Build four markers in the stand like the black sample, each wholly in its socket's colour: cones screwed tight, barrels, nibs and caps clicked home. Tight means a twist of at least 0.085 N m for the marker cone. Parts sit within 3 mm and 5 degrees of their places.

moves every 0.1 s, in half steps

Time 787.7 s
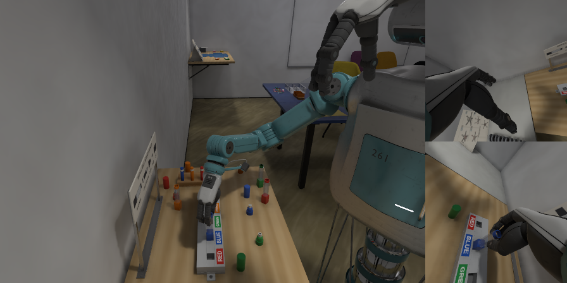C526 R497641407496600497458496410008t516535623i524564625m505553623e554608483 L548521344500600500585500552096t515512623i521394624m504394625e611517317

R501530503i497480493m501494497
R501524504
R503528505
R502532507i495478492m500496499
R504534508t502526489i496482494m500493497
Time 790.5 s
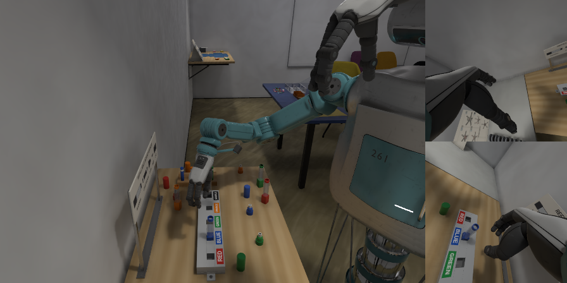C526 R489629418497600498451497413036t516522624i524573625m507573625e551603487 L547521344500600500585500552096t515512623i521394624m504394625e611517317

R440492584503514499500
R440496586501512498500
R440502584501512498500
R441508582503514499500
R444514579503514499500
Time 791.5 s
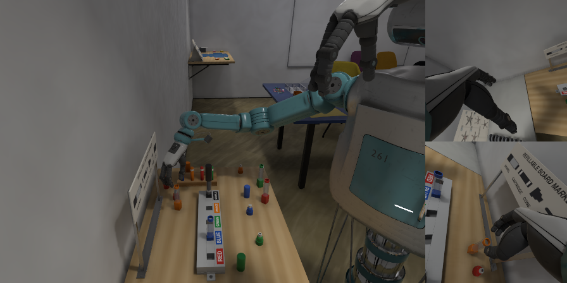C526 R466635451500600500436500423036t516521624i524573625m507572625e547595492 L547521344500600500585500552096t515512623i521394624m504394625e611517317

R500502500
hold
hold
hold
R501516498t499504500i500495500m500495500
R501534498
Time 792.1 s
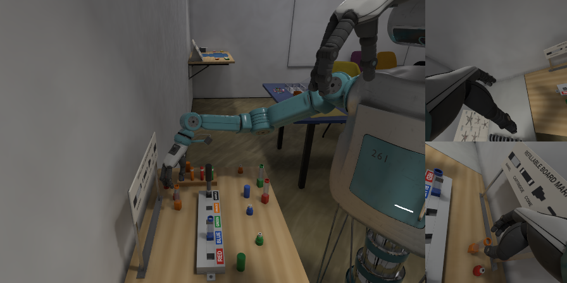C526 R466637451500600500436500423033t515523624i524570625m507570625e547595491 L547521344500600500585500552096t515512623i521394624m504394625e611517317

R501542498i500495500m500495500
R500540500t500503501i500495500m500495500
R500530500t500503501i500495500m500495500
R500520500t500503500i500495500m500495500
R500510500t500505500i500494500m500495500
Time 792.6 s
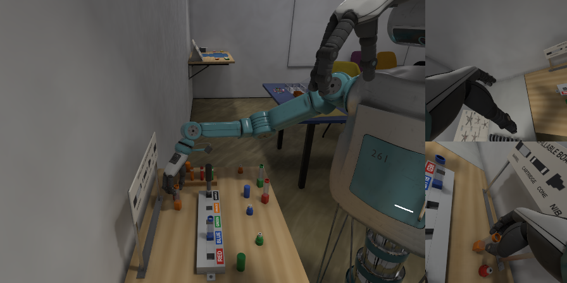C526 R466645451500600500436500423020t515528624i524563626m507562625e548598489 L547521344500600500585500552096t515512623i521394624m504394625e611517317

R500504500t500505500i500494500m500495500
Rt500505500i500494500m500495500
Rt500499500i500500499m500495500
Rt501505499i499497499m500499499
Rt501510497i499496498m499498498
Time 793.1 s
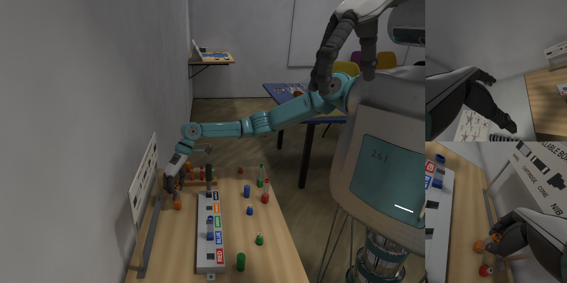C526 R466645451500600500436500423016t515528625i524560625m507559626e548598489 L547522344500600500585500552096t515512623i521394624m504394625e611517317

R500498500t501511497
R504486499500498500500t501514496i499493498m499495498
R514472496500494500500t502518494i498490497m500492497
R537464489500486500500t502519494m500492496
R562460484500480500500i497489496m500492496
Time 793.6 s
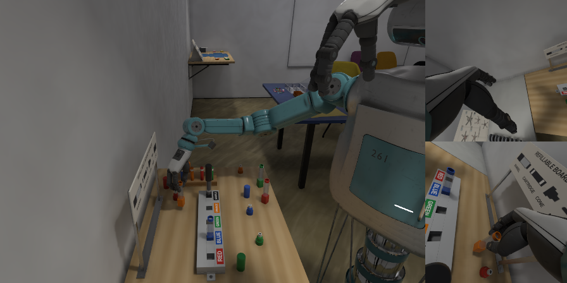C526 R472639449500600500441500419013t515532624i524560626m506558625e550597492 L547522344500600500585500552096t515512623i521394624m504394625e611517317

R582462477500476500500t502520494i497488496m499491496
R594468475498472499500t502522492i497487495m499490496
R592478474498474499500t503525491i497485495m499489495
R582488477501476498500t503525490i497485494e533504527
R555504486501484498500
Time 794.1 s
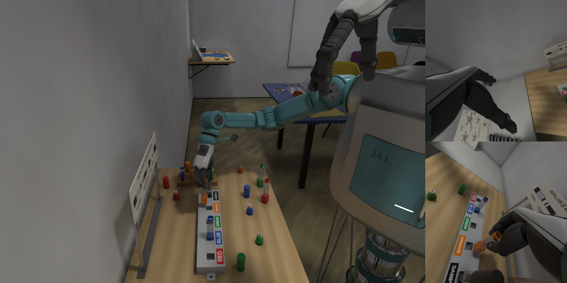C526 R494633443499600500460500408012t515532624i524560626m505558625e559597503 L547521344500600500585500552096t515512623i521394624m504394625e611517317

R530516492499490497500
R511514497
R503506499
hold
hold
hold
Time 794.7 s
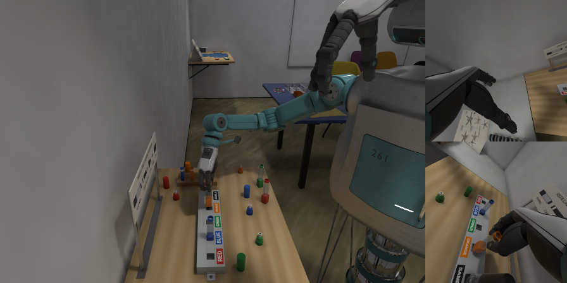C526 R496635442500600500463500407012t515532624i523560626m505558625e561598504 L547522344500600500585500552096t515512623i521394624m504394625e611517317

R499504502496496499500
R499506502494494498500
R499508502492492498500t502524491i498484494
R499508502492492500500
R501510503
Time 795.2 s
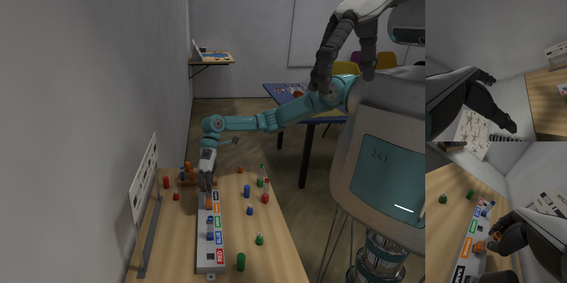C526 R496637442501600494468495405012t514532624i525559626m505558625e562599503 L547522344500600500585500552096t515512623i521394624m504394625e611517317

R501510503498498499500
R500510500t502517494i497489496m501492496
R500510500t503516495
Rt503518494
Rt503521493i496487495m500491496
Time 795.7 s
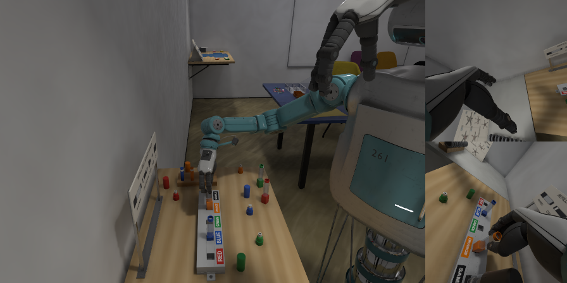C526 R496638443501600493469494405012t514532624i525559626m507558625e562600503 L548521344500600500585500552096t515512623i521394624m504394625e611517317

Rt504524491i496486494m499489495
Rt504525491
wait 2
R502504501
R500498500
R500494500
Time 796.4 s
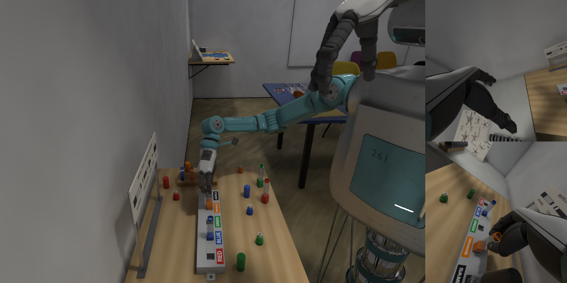C526 R496638443502600494469494405012t513532624i524559625m506558625e562600503 L547522344500600500585500552096t515512623i521394624m504394625e611517317

R501490498t505522492i498487495m500490495
Rt504517494i498489496m500492496
R500496500
hold
hold
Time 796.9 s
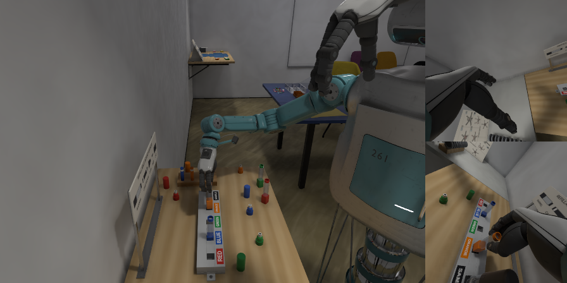C526 R496637443502600494469494405013t514531624i524559625m506558625e562599503 L547521344500600500585500552096t515512623i521394624m504394625e611517317

hold
R500500500502506501500
R501502498504510501500
R499502497506512500500
R499502497504512499500
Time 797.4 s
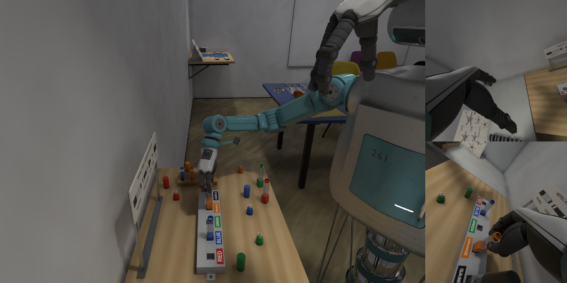C526 R496637443501600496463497407013t514531624i524559625m506558625e562599504 L547521344500600500585500552096t515512623i521394624m504394625e611517317

R498506499502508501500
R500510500
R500510500
R500510500t504518494m499493497
hold
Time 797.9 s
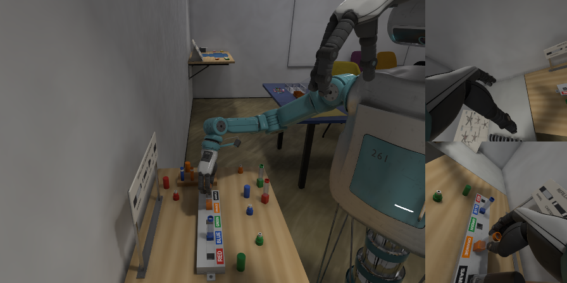C526 R496639442501600497460498408013t514531624i524559625m506558625e563600504 L547521344500600500585500552096t515512623i521394624m504394625e611517317

hold
hold
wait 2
R500508500t504522493i497487495m500491496
R502516501t504524492i497486495
R502522501m500490495
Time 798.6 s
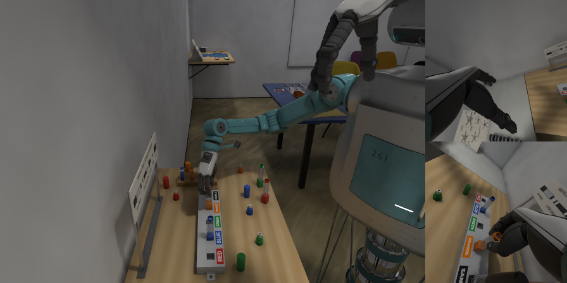C526 R496640442501600497460497408012t515531624i524559625m506558625e563601503 L548521344500600500585500552096t515512623i521394624m504394625e611517317

R501526503t504527490i497484494m500489495
R503530503t505529488i496482493m500487494
R503526503t505530488
R505530506
R506534506t504530487i497484493
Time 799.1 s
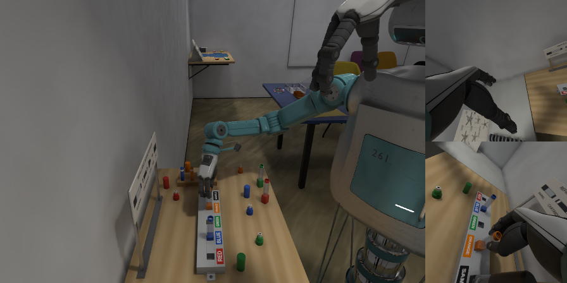C526 R496642442499600496460496408012t515532624i524559626m507558624e564602503 L548521344500600500585500552096t515512623i521394624m504394625e611517317

R506538506
R508538507
R506530506
R505530504
R503522503
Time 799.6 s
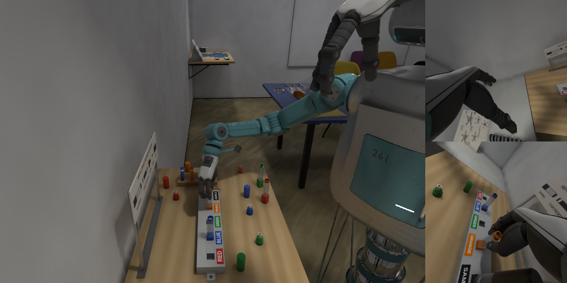C526 R496644443499600496460496409011t515532624i526559625m507558624e565602503 L548521344500600500585500552096t515512623i521394624m504394625e611517317

R504514501
R502508501
R503502499
R503500499
R503498499
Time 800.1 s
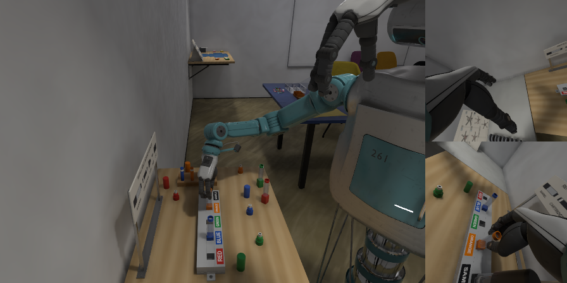C526 R496644443501600497460497409012t515532624i526559625m507559625e564602503 L547522344500600500585500552096t515512623i521394624m504394625e611517317

hold
hold
R501498498
R501496498
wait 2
R501498498t502515495i497492497m499493496
Rt500501500i500499500m500499500
Rt500499500i500501500m500501500
R500496500t500499500i500502500m500502500
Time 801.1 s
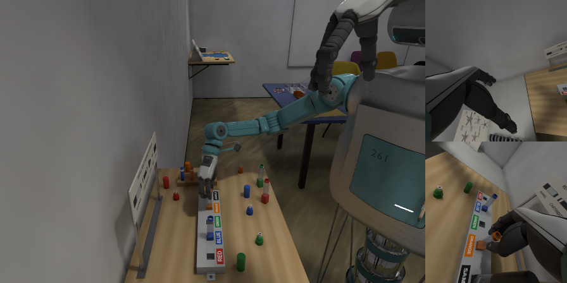C526 R496643442501600497460497408015t515530624i526560626m507559626e564602503 L547521344500600500585500552096t515512623i521394624m504394625e611517317

R500480500t500499500i500502500m500503500
R502460501t500498500i500503500m500503500
R505440504t501492500i500508500m500510500
R510430509t501491500i499510500m500511500
R526428523502498501500t500494500i498508500
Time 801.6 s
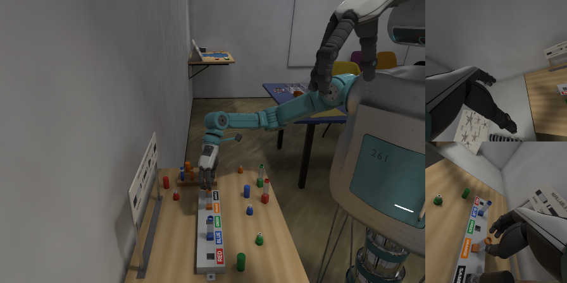C526 R497631443501600497460497408030t515524624i526568625m507568626e562597506 L547521344500600500585500552096t515512623i521394624m504394625e611517317

R545436537
R562450549501498498500m499501500e551494537
R572462558501498498500
R577476564
R578486564503496499500
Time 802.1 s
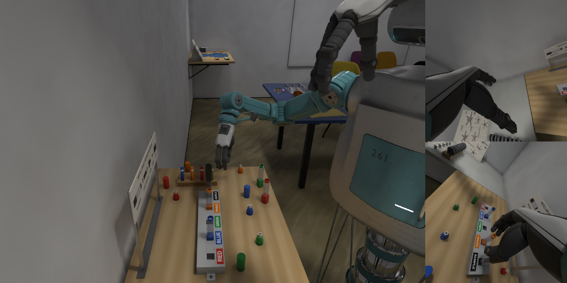C526 R511619455500600498461498408036t515521624i524572626m506573626e577596515 L547521344500600500585500552096t515512623i521394624m504394625e611517317

R580494565
R580500565
R580508565501498498500
R578516564502496501500
R577526564
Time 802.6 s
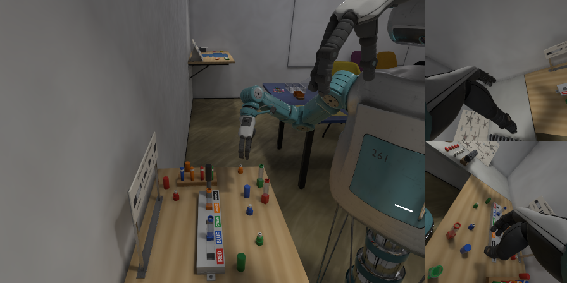C526 R534619473500600499464499407036t515521624i524572626m506573626e601602516 L547521344500600500585500552096t515512623i521394624m504394625e611517317

R575536561503498499500
R565550554501498498500
R553558544501498498500
R533556527
R515546513503498499500
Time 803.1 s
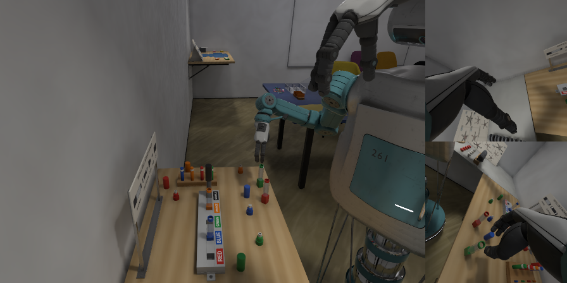C526 R549631486500600499465499406036t515521624i524572626m506573626e621604510 L547521344500600500585500552096t515512623i521394624m504394625e611517317

R505526504
hold
hold
hold
hold
R498518499t500505500i499494500m500494500
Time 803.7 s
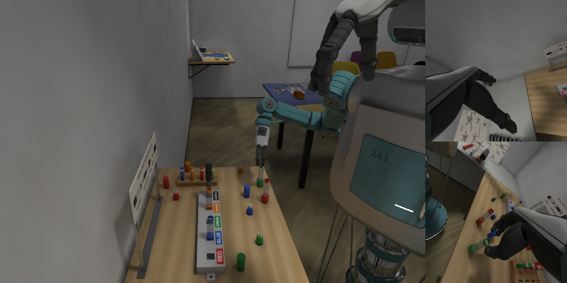C526 R550635486500600500466500406036t515521624i524572626m506573626e622605509 L547521344500600500585500552096t515512623i521394624m504394625e611517317

R498534499
R500542500t500505500i500494500m500494500
R500538500t500504500i500494500m500494500
R500530500t500504500i500494500m500494500
R500522500t500504500i500494500m500494500
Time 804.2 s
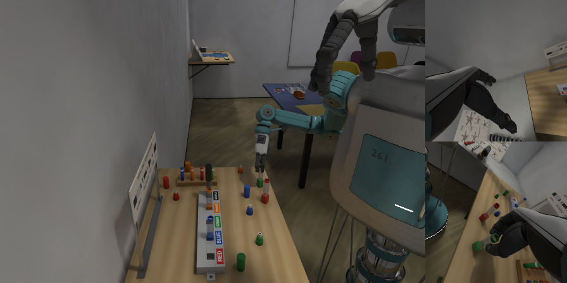C526 R550644486500600500466500406021t515528624i524563626m506563626e624607506 L547521344500600500585500552096t515512623i521394624m504394625e611517317

Rt500504500i500494500m500494500
R500504500t500499500m500494500
Rt500499500i500500499m500494499
Rt500505499i499497499m500498499
Rt501511498i499497499m500499498
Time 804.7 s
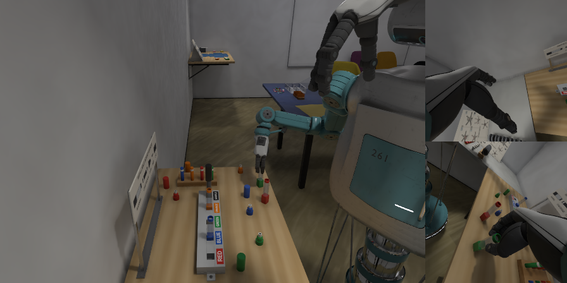C526 R550645486500600500466500406016t515527625i524559625m506557626e624607506 L547522344500600500585500552096t515512623i521394624m504394625e611517317

Rt501509498m500500499
R500498500t501509498i499495499m500498499
R499484497t501513496i499492497m500494497
R494466494500502500500t502519494i498489496m499491496
R480452477500506500500t502519494i498488496m499490496e477504506
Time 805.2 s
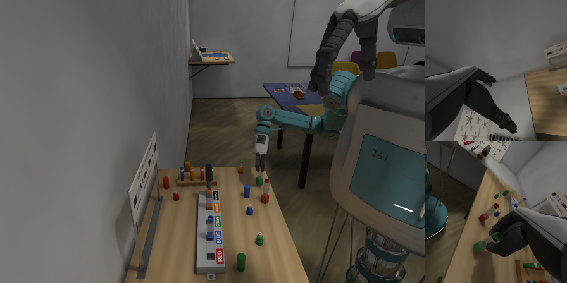C526 R549642486500600500466501406013t515530624i524559626m506558625e623607507 L547522344500600500585500552096t515512623i521394624m504394625e611517317

R463444457499510502500t502520494m499490496
R449446440500512500500t502521493i498488496
R440454431500512500500
R433462425498512499500t503522492i497488495
R432470422497512501500t503523492i497487495m500490495
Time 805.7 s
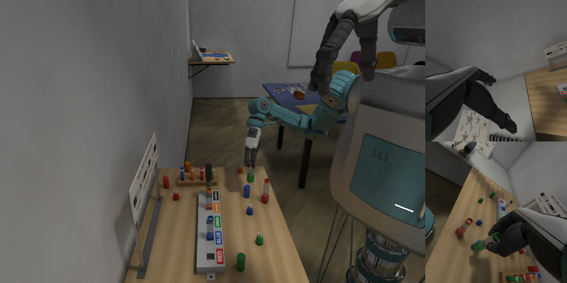C526 R536629470501600501456501410012t514531624i525558626m506558625e606609509 L547522344500600500585500552096t515512623i521394624m504394625e611517317

R433476420499512502500t504525490i496486494m500488494
R433482420500512500500t504526490i497486494
R431486420498512499500e405502481
R431492420497512501500e408502471
R429498417499512502500e413500464
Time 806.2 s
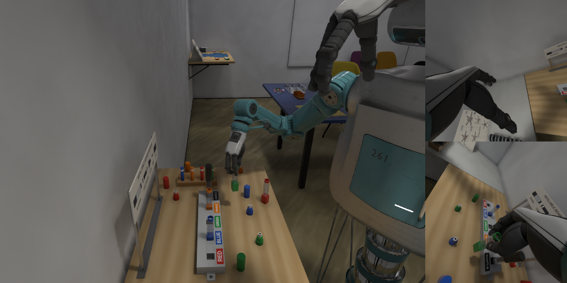C526 R518625449501600500447501415012t515531624i525558625m506558625e581608506 L547522344500600500585500552096t515512623i521394624m504394625e611517317

R429502417499512502500e418498455
R431510420499512502500e425502445
R432520422497512501500
R442534430497512501500
R453544443499510502500
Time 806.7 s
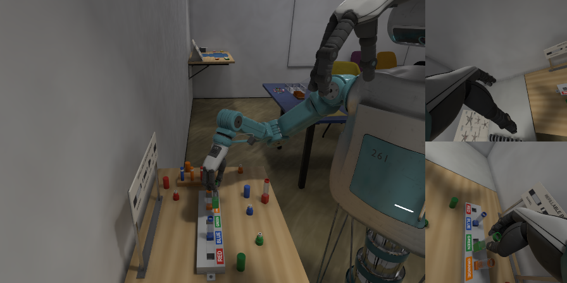C526 R500628429500600500438501422012t515531624i525558625m507558625e562609492 L547522344500600500585500552096t515512623i521394624m504394625e611517317

R473544466500506500500
R490536484498504499500
R499522496
hold
R500502500499500502500
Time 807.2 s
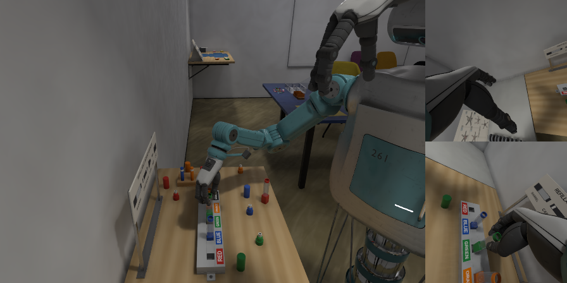C526 R497636424501600500435500424012t515531624i525558625m507558625e562611488 L547521344500600500585500552096t515512623i521394624m504394625e611517317

hold
hold
hold
R499504502498506499500
R501510503496510501500
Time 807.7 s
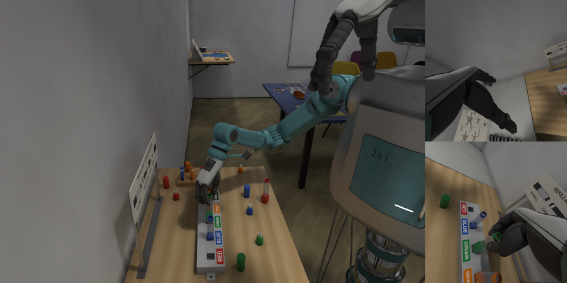C526 R497636424500600499433499426012t515531624i525558625m507558625e562612488 L547522344500600500585500552096t515512623i521394624m504394625e611517317

R501512503
R502512501
R500510500
R500510500
Rt505525491i496485494
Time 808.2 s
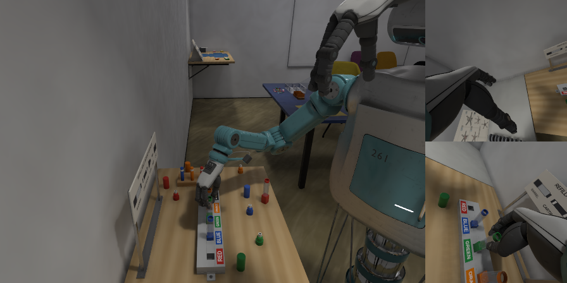C526 R497639425499600498431498427012t515531624i525558625m507558625e565613488 L547522344500600500585500552096t515512623i521394624m504394625e611517317

R500502500
hold
hold
hold
R500506500t504529488i497483493m499488494
R500514500t504530487i496482492m499487493
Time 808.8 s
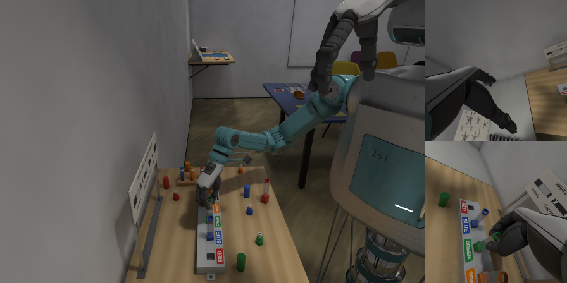C526 R497640424499600498431498427012t516531624i525558626m506557625e565613488 L547521344500600500585500552096t515512623i521394624m504394625e611517317

R502522501
R501526503i496482492
R501526503
R503526503
R505528504
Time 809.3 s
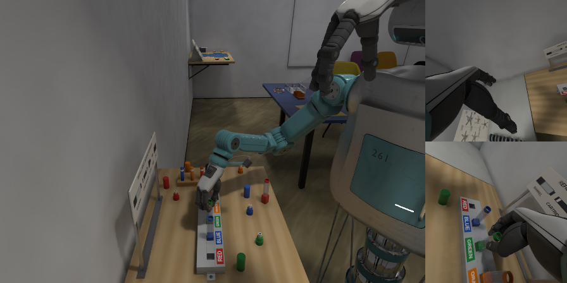C526 R497643425498600497431497427012t516531624i525557625m507557625e566614488 L548521344500600500585500552096t515512623i521394624m504394625e611517317

R505532504
R503526503
R505528506t503530488i495485494m499486493
R505530506
R505528504
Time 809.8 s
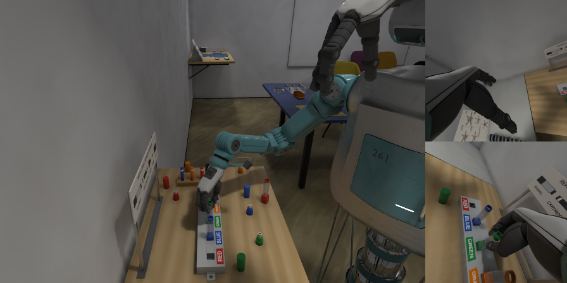C526 R497644425498600497431496427012t516531624i524559626m507558625e567615488 L548521344500600500585500552096t515512623i521394624m504394625e611517317

R503520503
R504512501
R502506501
R502500501
R500498500
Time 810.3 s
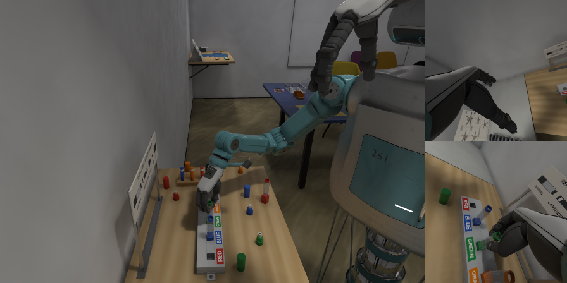C526 R497643425499600498431498427012t515531624i524559626m508559626e566614488 L547522344500600500585500552096t515512623i521394624m504394625e611517317

R500498500
hold
R500498500
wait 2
Rt502516495i499491497m499492496
R500500500t500501500i500499500m500499500
Rt500499500i500501500m500501500
R500496500t500499500i499502500m500502500
R500478500t500499500i499502500m500502500
R502456501t500498500i499503500m500503500
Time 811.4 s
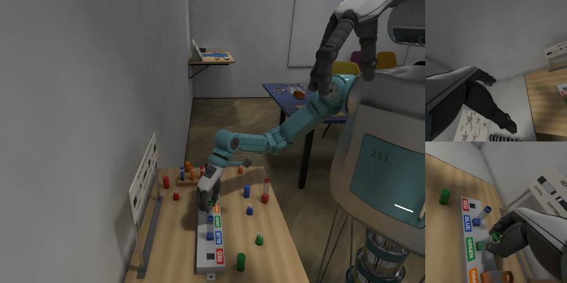C526 R497642425499600498431498427018t515528624i524561626m508561626e565614488 L547522344500600500585500552096t515512623i521394624m504394625e611517317

R505440504500494500500t500492499i500509499m500510499
R512434508500486500500t500491500i500511499m499511499
R533442523500476500500t500494500e495480528
R556452536500470500500i500504500
R574468546501464498500
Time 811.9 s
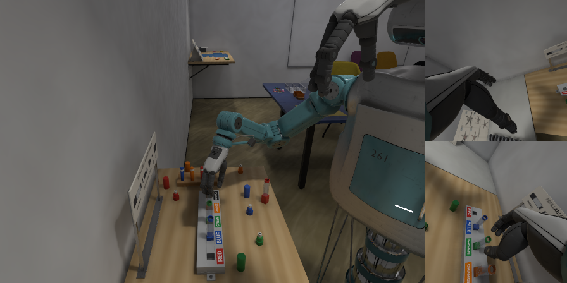C526 R503626429499600498443497418037t515521624i523572625m507572625e564609494 L547522344500600500585500552096t515512623i521394624m504394625e611517317

R580480552503462499500t500501500
R583492555503462499500e555490551
R584498553501462498500e564496543
R586506554501462498500e568498536
R586512554503462499500e572500531
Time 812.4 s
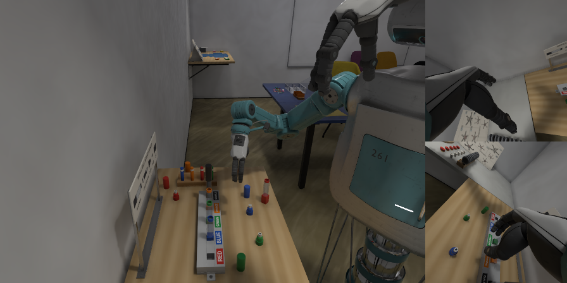C526 R525624443500600498475498403036t515521624i523572625m507573625e579606507 L547521344500600500585500552096t515512623i521394624m504394625e611517317

R583518555503462499500
R581522555503462499500
R580528552503464499500
R574534546501466498500
R554538534501472498500
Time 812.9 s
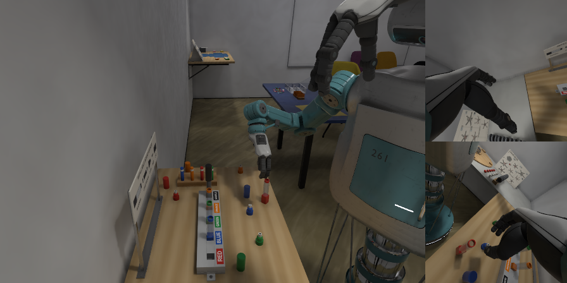C526 R546630456500600499508499400036t515521624i523572625m507573625e599606512 L547521344500600500585500552096t515512623i521394624m504394625e611517317

R533538521501478498500
R513524510
R503508503502496501500
hold
R500500500
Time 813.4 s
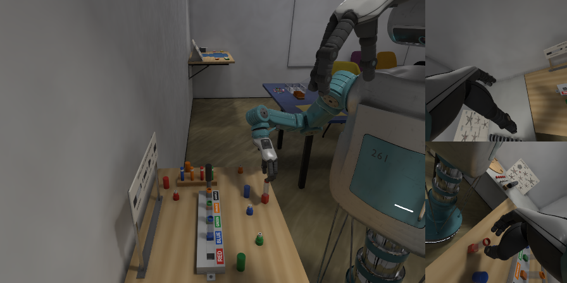C526 R550635459500600500518500402036t515521624i523572625m507573625e603605513 L547521344500600500585500552096t515512623i521394624m504394625e611517317

hold
hold
R500518500t500504500i500495500m500495500
R500534500
R500540500t500504500i500495500
R502538501t500503500i500495500m500495500
